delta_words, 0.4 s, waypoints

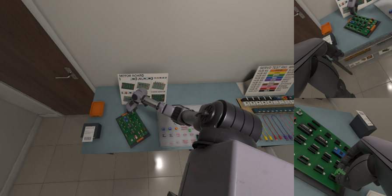R -121 866 359, 0 100 1, -84 0 -54, 9, tips 15 36 124, 22 60 125, 5 58 125, -12 43 56, -28 40 51. L -290 567 -236, 18 97 -17, 14 -20 -97, 96, tips 15 12 123, 26 -105 124, 5 -106 125, -16 -106 122, -40 -102 103. Base. Head -64 60. Camera 936, 0 87 50, 100 0 0

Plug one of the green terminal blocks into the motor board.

R right 2 tipaway 0 close 9t502520492i499489496m500489495r500500500l500500500 L right 0t500500500 B500500500
